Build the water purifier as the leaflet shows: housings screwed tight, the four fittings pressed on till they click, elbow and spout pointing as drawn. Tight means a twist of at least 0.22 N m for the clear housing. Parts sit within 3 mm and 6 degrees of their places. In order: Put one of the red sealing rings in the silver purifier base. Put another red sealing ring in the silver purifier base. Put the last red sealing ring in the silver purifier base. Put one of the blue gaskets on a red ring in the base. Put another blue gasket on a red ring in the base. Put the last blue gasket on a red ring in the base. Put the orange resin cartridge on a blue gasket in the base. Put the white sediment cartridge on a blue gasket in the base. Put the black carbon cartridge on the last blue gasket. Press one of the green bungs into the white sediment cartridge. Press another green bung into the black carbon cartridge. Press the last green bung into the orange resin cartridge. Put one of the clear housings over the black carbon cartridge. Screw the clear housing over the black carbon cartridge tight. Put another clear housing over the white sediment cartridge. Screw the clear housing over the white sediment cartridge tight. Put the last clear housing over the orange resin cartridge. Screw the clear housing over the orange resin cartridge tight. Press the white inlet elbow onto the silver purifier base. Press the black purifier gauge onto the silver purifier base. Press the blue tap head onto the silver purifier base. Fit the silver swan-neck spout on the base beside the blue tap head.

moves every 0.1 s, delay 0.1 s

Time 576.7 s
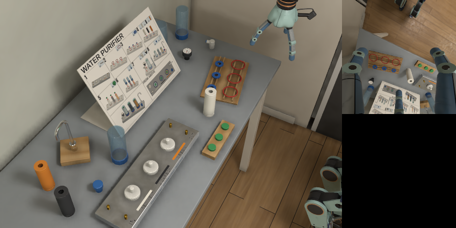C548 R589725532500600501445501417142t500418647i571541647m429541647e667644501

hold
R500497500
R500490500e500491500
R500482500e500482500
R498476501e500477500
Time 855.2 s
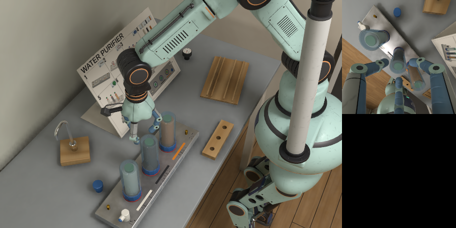C548 R476738450500600499524501597051t500466646i530517646m471517646e546634478

R513504553501510499500
R513506553501510500500
R513507553501510500500
R514507553501510500500
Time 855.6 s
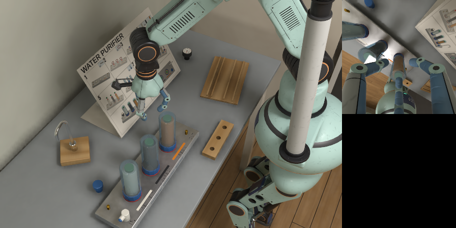C548 R482740473500600499538501592051t500466646i530517646m471517646e552630488

R514508552501510500500
R514509552501510500500
R514510552500510499500
R513510552500511500500
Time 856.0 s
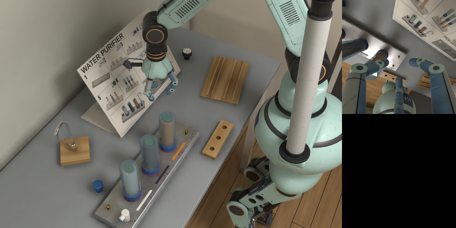C548 R488744496500600499552501585051t500466646i530517646m471517646e555628497

R514511552501511500500
R514511551501510500500
R514512551501510500500
R514513551501510500500
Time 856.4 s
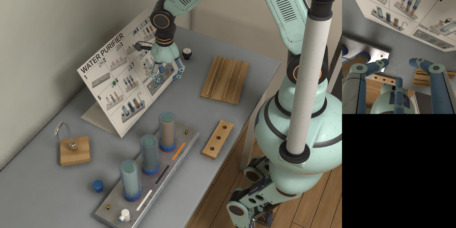C548 R494749519500600499565501576051t500466646i530517646m471517646e556628505

R515513552501509499500
R514513552501509499500
R514513551501509500500
R514513551501509500500
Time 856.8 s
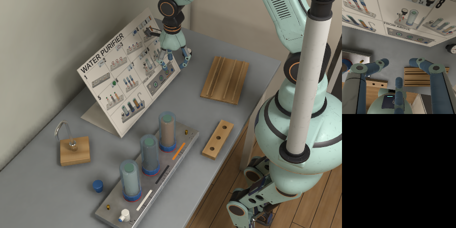C548 R500754542500600499576501565051t500466646i530517646m471517646e555631515

R514514551501509500500
R514514551501509500500
R514513551501508500500
R514514551501508500500
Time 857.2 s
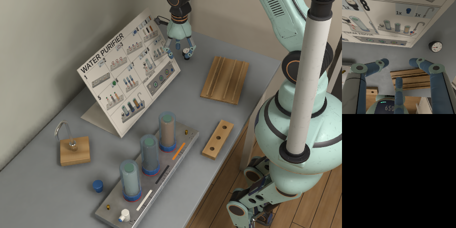C548 R506760564500600499584501554051t500466646i530517646m471517646e554637527

R515517550501508500500
R513522546501507500500
R512526543501507500500
R508527530501506500500
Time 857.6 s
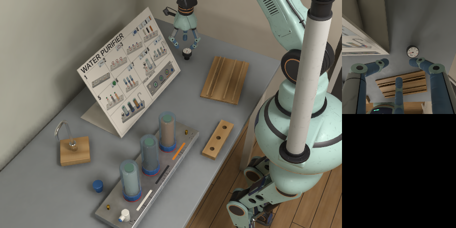C548 R513768586500600499590501544051t500466646i530517646m471517646e553645540

R505526517501504500500
R502516506501502500500
hold
R500500500
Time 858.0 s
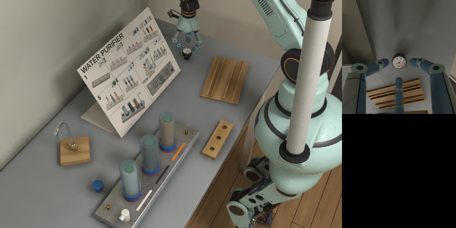C548 R515778595500600499593500538051t500466646i530517646m471517646e551653548

hold
hold
hold
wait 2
R500507500
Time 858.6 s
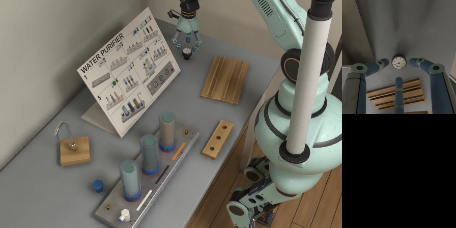C548 R515778595500600500593500538051t500466646i530517646m471517646e551653548

R500513500
R500515500
R499513500501500500500
R500513500
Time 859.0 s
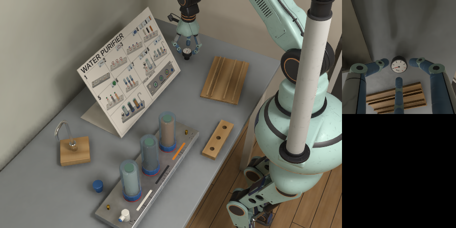C548 R515783595500600500593500538051t500466646i530517646m471517646e550656549

R500512499
R500507500
hold
hold
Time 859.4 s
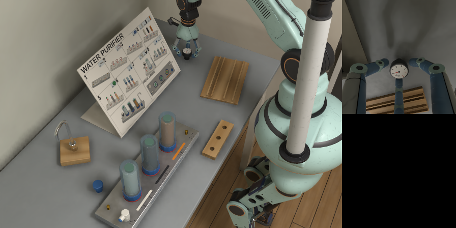C548 R515787595500600500593500538051t500466646i530517646m471517646e549659550

hold
Rt500511500i490494500m509494500
hold
Rt500511500i490494500m510494500
Rt500502499i496498498m504498499
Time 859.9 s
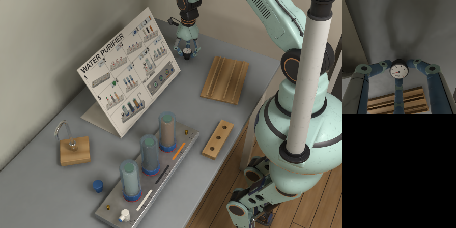C548 R515787595500600500593500538038t500474647i524514647m476513647e549659550

Rt500510495i486492493m514492493
Rt500518491i476486486m523487486
Rt500521490i474485484m526486484
Rt500514494i481489490m518490491
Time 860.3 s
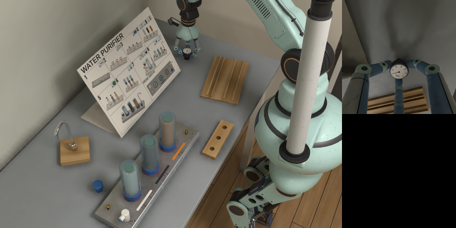C548 R515787595500600500593500538035t500475646i523513646m478512646e549659550

Ri481490492m517491492
hold
Ri482490491
R500492499
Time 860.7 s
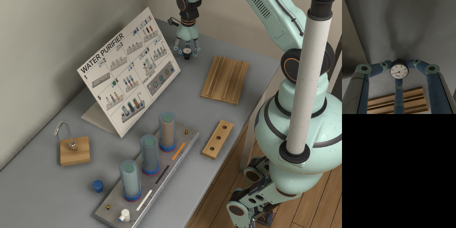C548 R515787595500600500593500538035t500475646i523513646m478513646e549659550

R499478497500499500500
R497465490500498500500
R495459479
R493461468500498499500i480489490m519490491
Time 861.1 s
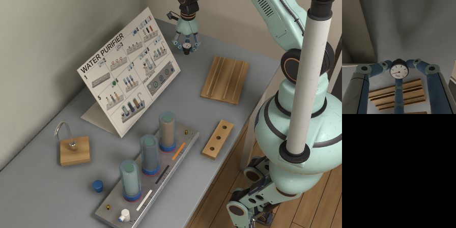C548 R514776592500600501592500539035t500475646i523513646m478513646e551653546

R491466460499497499500t500517493i477488488m521488489
R488472455499497500500t500519492i475487486m524487487
R486477452499497500500t500520491i474486485m525486486
R484482451499497500500
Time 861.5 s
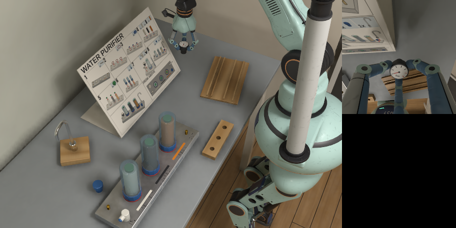C548 R510762574500600501590500543035t500475646i523513646m478512646e554640533

R481484451499497500500
R480486451499497500500
R479487451500497499500
R478488451500497499500
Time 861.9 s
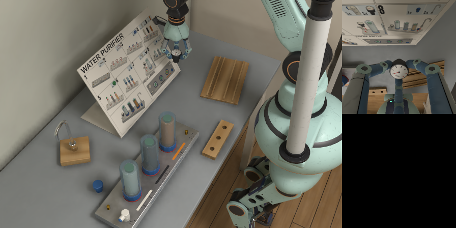C548 R502755553500600501588500547035t500475646i523513646m478512646e555633520

R477489451499497500500t500517492i477487488m522488488
R477491452499497500500t500518492i476486487m524487487
R476491451499496501500t500519491i475486486m525487486
R476491451499496501500
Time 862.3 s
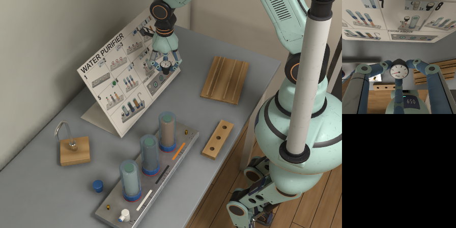C548 R492750531501600501586499551035t500475646i523513646m478512646e553631511

R476491451499497500500
R476491452499497500500
R477491452499496500500
R477492451499496500500
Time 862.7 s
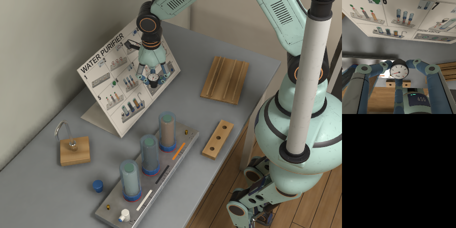C548 R482746510500600501583499556035t500475646i523513646m478513646e550631502

R477493451499497500500t500517493i477487488m523488488
R477492451499497500500t500519492i474486486m525486486
R478492451499496500500
R479493451499496501500t500519491
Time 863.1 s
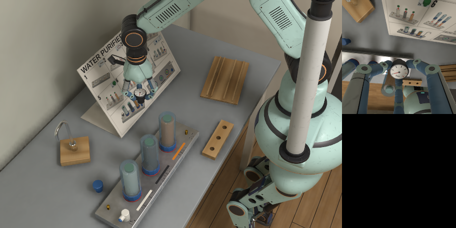C548 R472743488501600501580499560035t500475646i523513646m478512646e545634494

R479494450500496501500t500517493i477487488m523488488
R480494450500497500500t500516493i479488489m521489489
R480495449499497500500t500514494i481489490m519490490
R481495449499497500500t500513495i482490492m518491492
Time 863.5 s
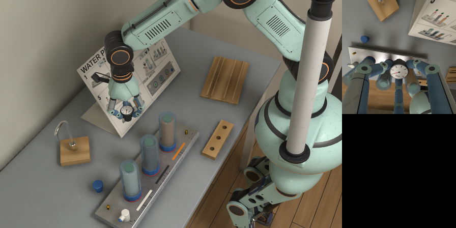C548 R463740466500600501576499564035t500475646i523513646m478512646e539639484

R483496449500497500500t500514494i480489490m519490490
R485498449500496500500t500513494i482490491m518491491
R486499447499496501500
R488502448499497501500t500514494i480489490m519490490
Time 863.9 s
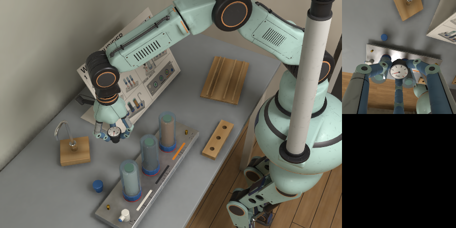C548 R455738443501600501573499569035t500475646i523513646m477513646e532648473

R490507449499497500500t500516493i478488488m522489489
R492514453t500519492i475486487m524487487
R493522458500498500500i474486485m525487486
R494532466500497501500t500519491
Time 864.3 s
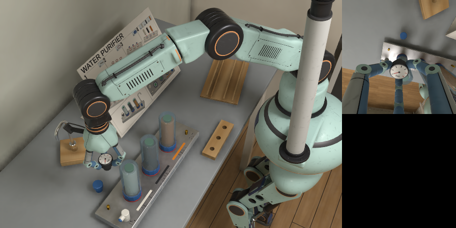C548 R451743421501600501570499571035t500475645i523513646m478513646e527661460

R496543474499497501500
R497544484
R499537492499499500500
R499524498
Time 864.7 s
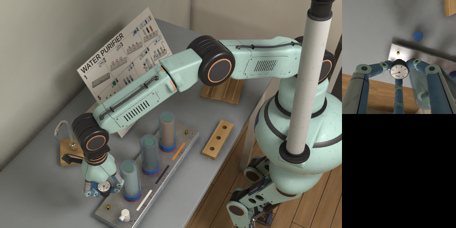C548 R449760411501600500568499573035t500475645i523513646m478513646e523675452

R500511500500499501500
hold
hold
hold
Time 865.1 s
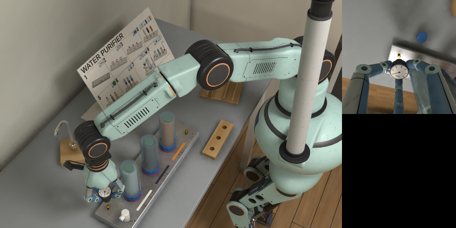C548 R449765411500600500567500574035t500475645i523513646m478513646e522678451

hold
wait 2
R500509500
R499518501
R499521501
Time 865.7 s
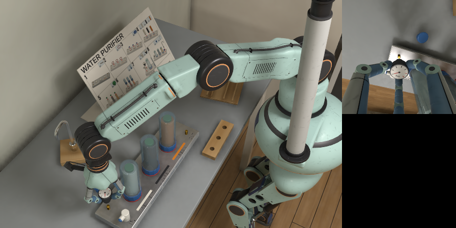C548 R449767411500600500567500574035t500475645i523513646m478513646e521679451

R500519500
R501514500
R501509500
R500506500
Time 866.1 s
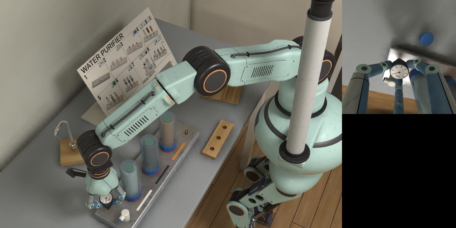C548 R449775411500600500567500574035t500475645i523513646m478513646e520683451

R500506500t500516493i477487488m523488488
Rt500514495i480488490m520490490
R500501500t500512495i482490491m518491491
hold
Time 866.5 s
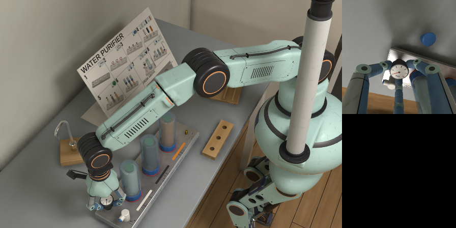C548 R449776411500600500567500574035t500475646i523513646m478513646e520684451

Rt500513495
hold
R500504500
R500507500
R500509500
R500508500
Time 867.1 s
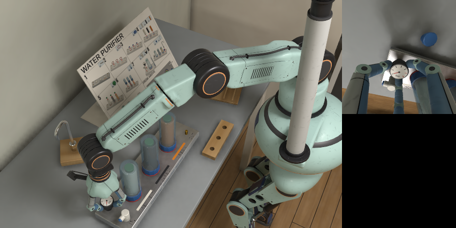C548 R449778411500600500567500574035t500475646i523513646m477513646e520685451

R500509501t500514495i481489491m520490491
R500512501t500516493i478488489m522489489
R500512500t500518492i476487487m524488487
R500511501500500499500t500519491i475486486m525486486
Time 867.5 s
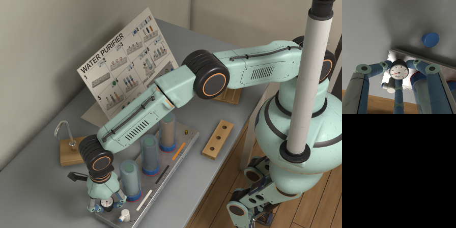C548 R449779411499600500567501574035t500475645i522513645m477513645e520686450

Rm525486487
hold
R500510501
R500507501
R500503501
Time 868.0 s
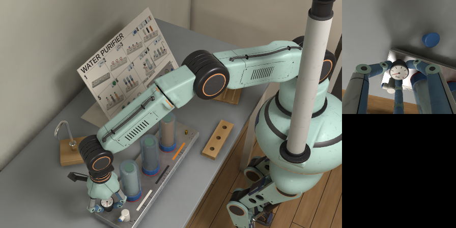C548 R449779411500600500567501574035t500475645i522513645m477512645e519686451

R500499501
R500497501
R500496501
hold
hold
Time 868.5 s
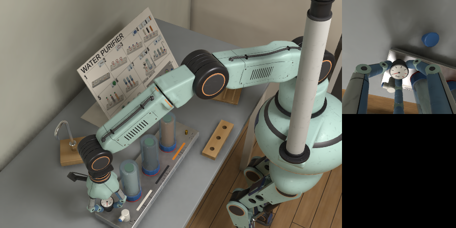C548 R449779411500600500567500574035t500475645i522513645m477512645e520686451

R500499500t500510496i487493494m514493494
R500500500t500501500i499500500m501500500
Rt500498500i502501500m498501500
R500501501t500496500i503502500m497502500
Rt500496500i503502500m497502500
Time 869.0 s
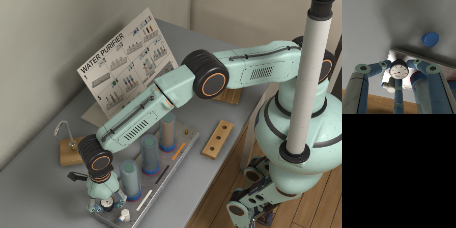C548 R449779411500600500567500574039t500473646i524514646m475513646e520686451

hold
Ri502501500m498501500
R500500499t500498500i502501500m498501500
Rt500497501i502501501m498502501
Ri502501501
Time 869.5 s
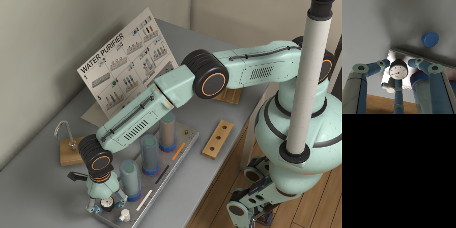C548 R449779411500600500567500574046t500469646i527515646m472515646e520686451

R500498500
R500486500i501501500
R498475501500498500500
R490474502500492500500
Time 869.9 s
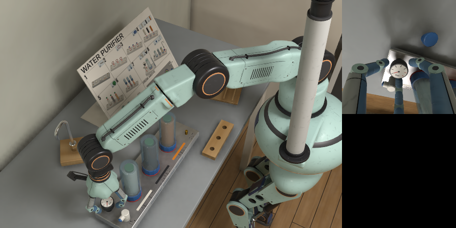C548 R449777411500600500567500574051t500467647i529516647m471517647e520684451

R481480505500486501500
R471492509499479504500
R466502514498475507500
R474506522499474505500
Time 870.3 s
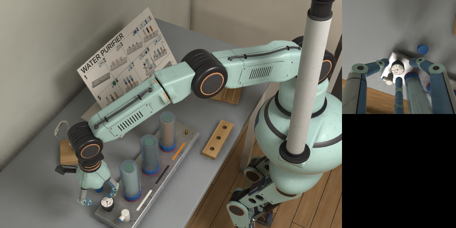C548 R441768413498600499550502586051t500467647i529517647m471517647e518688452

R487508529501475501500
R501511534502475497500
R511513535503475495500
R511516526502479496500
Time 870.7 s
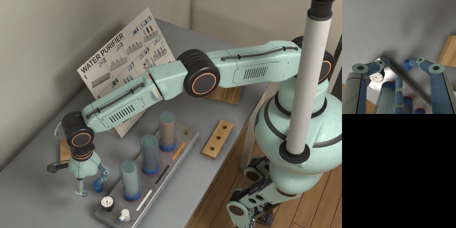C548 R435772425497600498513502599051t500467647i529517647m471517647e515690458

R507519515501485498500
R503513506501492500500
R501504502
R501500500500500500500
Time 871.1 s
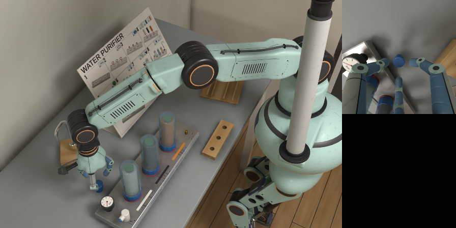C548 R438779433500600500490500599051t500467647i529517647m471517647e514688462

hold
hold
hold
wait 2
R500506500t500502499i497498499m503498499
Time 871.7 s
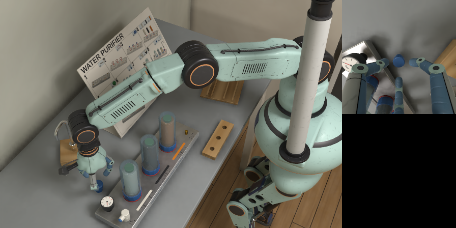C548 R438779433500600500490500599051t500467647i529517647m471517647e514687462

R499511500t500507498i491495497m510494497
R499514500t500503500i497498500m504498499
R500514500t500507498i491495497m509495497
R500513500t500498501i503502501m496502501
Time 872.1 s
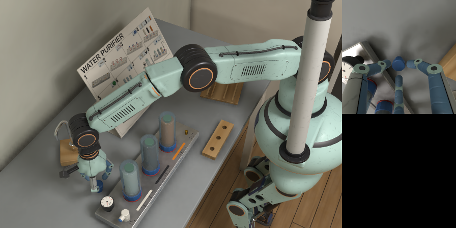C548 R438784433500600500490500599038t500472646i524514645m478513645e514691462

R500511500i503502502
R500507500i505503502m494503502
hold
R500500499
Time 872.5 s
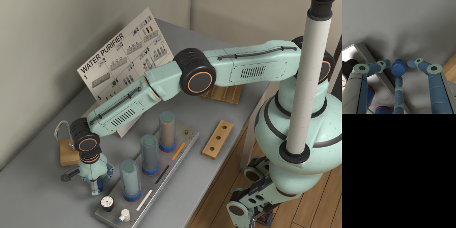C548 R438787433500600500490500599045t500470646i526515646m474515646e513693461

hold
R500500500
hold
Rt500511500i490494500m510495500
hold
Rt500512500i490494500m510494500
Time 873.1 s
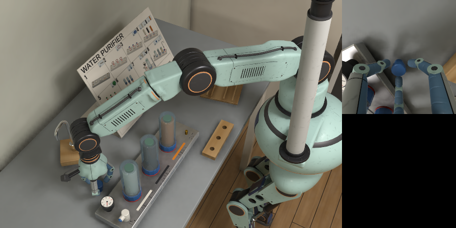C548 R438787433500600500490500599041t500472646i525515647m475514647e513693461

Rt500502499i497498498m504498498
Rt500508495i488493493m512493493
Rt500515491i480488487m521488487
Rt500519490i477487486m523486486
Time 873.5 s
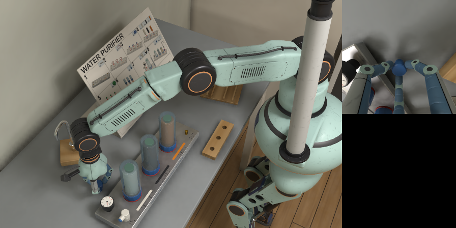C548 R438787433500600500490500599029t500478647i520511646m480512647e513693461

Rt500518491
Ri477488487m523486486
Rt500518491
Rt500519491i476487486m524486485
